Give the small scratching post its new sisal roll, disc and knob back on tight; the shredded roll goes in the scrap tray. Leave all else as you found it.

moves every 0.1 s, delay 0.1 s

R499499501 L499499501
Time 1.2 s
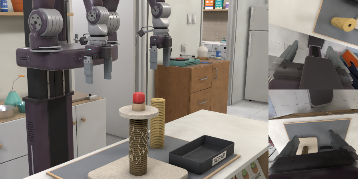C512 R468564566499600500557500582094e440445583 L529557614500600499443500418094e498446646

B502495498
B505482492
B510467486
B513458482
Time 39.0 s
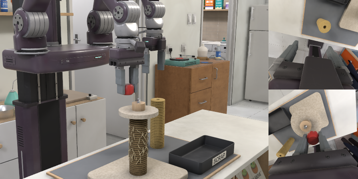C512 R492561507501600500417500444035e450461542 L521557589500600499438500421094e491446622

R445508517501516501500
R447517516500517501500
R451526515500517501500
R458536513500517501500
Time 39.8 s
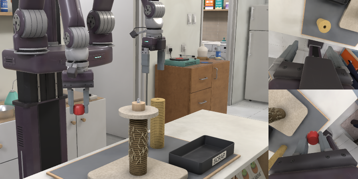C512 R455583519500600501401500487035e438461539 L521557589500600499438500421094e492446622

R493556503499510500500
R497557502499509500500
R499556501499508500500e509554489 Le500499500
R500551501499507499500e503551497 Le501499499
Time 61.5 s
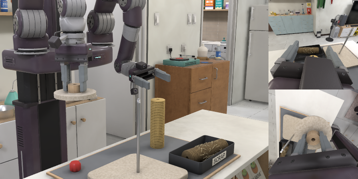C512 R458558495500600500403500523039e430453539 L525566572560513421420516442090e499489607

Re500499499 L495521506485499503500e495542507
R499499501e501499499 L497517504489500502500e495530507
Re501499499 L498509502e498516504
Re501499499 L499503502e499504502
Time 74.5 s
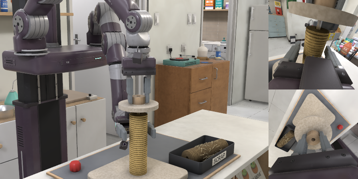C512 R503568504500600500401500487039e458471539 L505591499526500403403500474080e482531587

R500504501
R500504501
R500504501
R500504501
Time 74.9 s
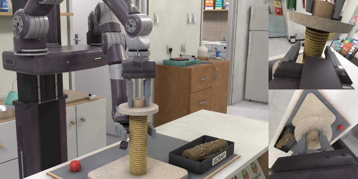C512 R503571504500600500401500487039e458472538 L505591499526500403403500474080e482531587

R500504502
R499503502
R499503502
hold
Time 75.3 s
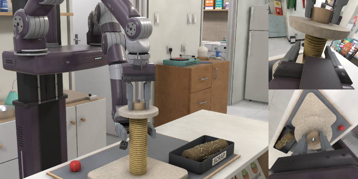C512 R503573504500600500401500487039e459473538 L505591499526500403403500474080e482531587

R500500501
hold
hold
R500500501500500500519
hold
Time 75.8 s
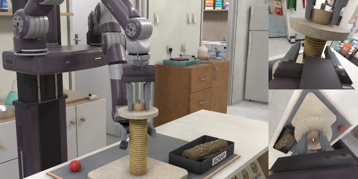C512 R503573504500600500401500487044e459474538 L505591499526500403403500474080e482531587

hold
hold
R499494502 L498498505500500500510
R499487502 L496498511
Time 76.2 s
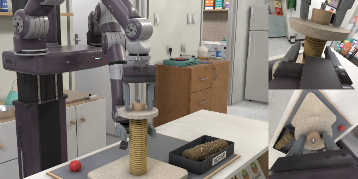C512 R503573503500600500401500487058e459474538 L505591499526500403403500474082e482531587

R499479502 L494498522
R498473502 L491498534
R488475505500501500500 L489498544
R472484509500503500500 L490498549499499500500
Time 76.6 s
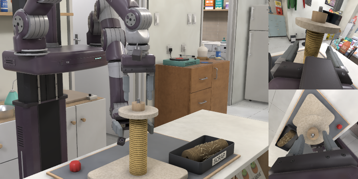C512 R502565504500600500401500487058e457469539 L502591510526501403403500474090e481527589

R458492513500504500500 L497497551499497500500
R450497516500505500500 L507496551499495500500
R447501517500506501500 L518495548499493500500
R446505517500507501500 L526494545499491500500
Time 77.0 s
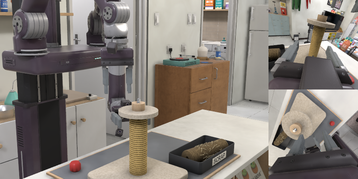C512 R485562509501600500400501493058e447459543 L503590531530501405405500470090e482522594

R448511516501507501500 L531494544499489500500
R451520515501507501500 L531494542499489499500
R456531514500507501500 L526494535499490499500
R463540512500507501500 L519496525499492500500
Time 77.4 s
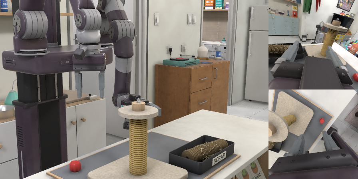C512 R464568516501600501400501503058e437454545 L515588548543501410410500457090e489520600

R472546509500506501500 L512497514
R479551507500504501500
R486554505499503500500
R491555503
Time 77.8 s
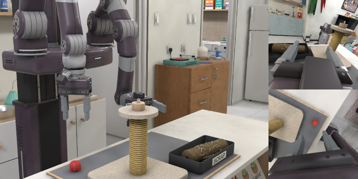C512 R453589519500600501401500511058e439463538 L519587553548500412412499452090e492519602

R495554502499501500500
R498553502
R499545501
R499532501
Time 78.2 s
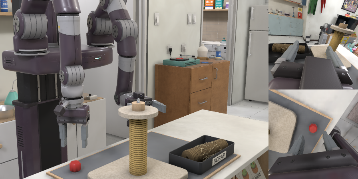C512 R452611520499600501401499512058e445482529 L519587553548500412412499452090e492519602

R500518501e507517492
Re506507493
hold
hold
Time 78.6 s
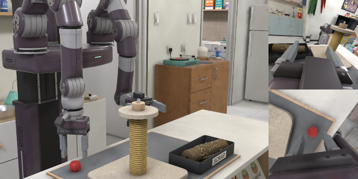C512 R452618520500600501401499512058e447491526 L519587553548500412412499452090e492519602

R500499501
hold
hold
hold
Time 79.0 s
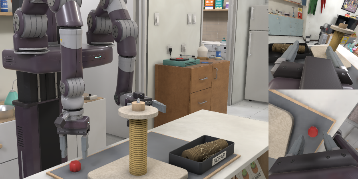C512 R452618520500600500401500512058e447491526 L519587553548500412412499452090e492519602

hold
R500505501e502506496
R500512501e504513495
R500518501e505519493
R500520501e504521494
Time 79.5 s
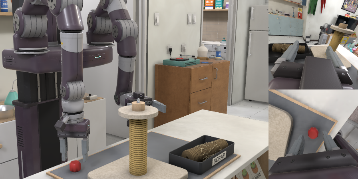C512 R452622520500600501401500512058e448494525 L519587553548500412412499452090e492519602

R500517500
R500512500
R500505501
hold
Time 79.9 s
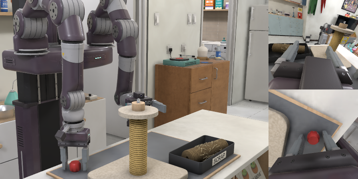C512 R452628519500600501401500512058e449501523 L519587553548500412412499452090e492519602

hold
R499499501500500500460
R499500501500500500460
R499499501500500500460
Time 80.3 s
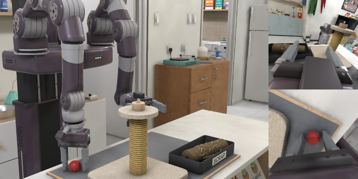C512 R452628520500600501401500512040e449501523 L519587553548500412412499452090e492519602

R500499501499500500490
R500499501499500500490
R500499501500500500490
hold
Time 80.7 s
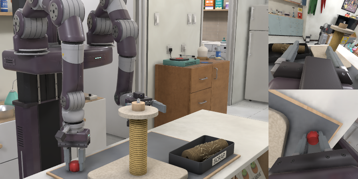C512 R452628520500600500401500512035e449501523 L519587553548500412412499452090e492519602

hold
hold
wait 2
R500491501500499500500
R500480501500497500500
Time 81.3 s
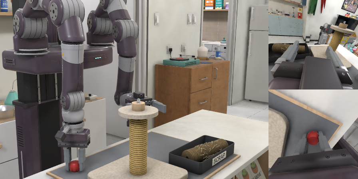C512 R452629520500600500401500512035e449501523 L519587553548500412412499452090e492519602

R500464501500495500500
R499452501500494500500
R500444500500493500500
R500444500500492500500
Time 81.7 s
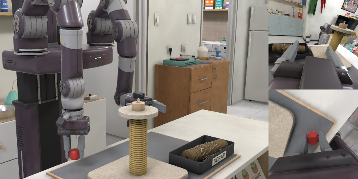C512 R452615520500600500400501506035e447488526 L519587553548500412412499452090e492519602

R501455500501493501500
R502468501501495501500
R503474500501496500500
R502475500500496500500
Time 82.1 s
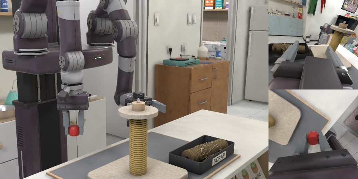C512 R452597519500600500400500497035e444471530 L519587553548500412412499452090e492519602

R504469500500494500500
R508457499500491500500
R515448497501488500500
R522447496501486500500
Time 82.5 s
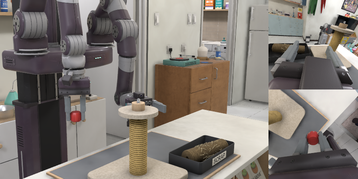C512 R454583518500600499401500488035e440460537 L519587553548500412412499452090e492519602

R530452493501484500500
R539461489500483500500
R546472487500482500500
R552485486500483500500
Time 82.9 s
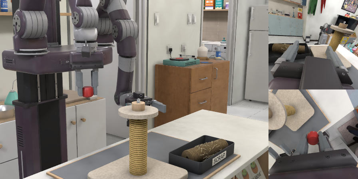C512 R466564515500600500406500466035e438450545 L519587553548500412412499452090e492519602

R555494485500484499500
R556499485500486499500
R552501486500487499500
R543502488500489499500
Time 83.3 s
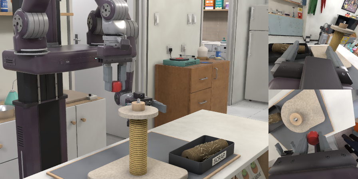C512 R488560508499600501416500446035e449457542 L519587553548500412412499452090e492519602

R532504492499492498500
R519507496499495498500
R509508498499497499500
Re508501494
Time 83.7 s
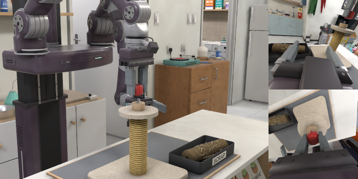C512 R502562504500600500423500436035e457466539 L519587553548500412412499452090e492519602

hold
R499501502
hold
hold
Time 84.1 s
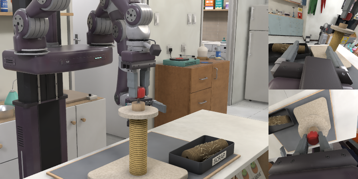C512 R503563504500600500424500435035e458465538 L519587553548500412412499452090e492519602

R499499501
R499501501
R498503502
R499504502
